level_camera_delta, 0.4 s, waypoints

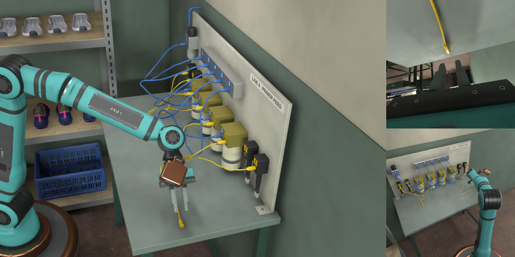R -16 921 983, 17 75 -64, 97 -1 24, 22. Camera 983, 1 53 85, 100 -2 0

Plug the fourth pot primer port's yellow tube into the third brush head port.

R501545494499500501500
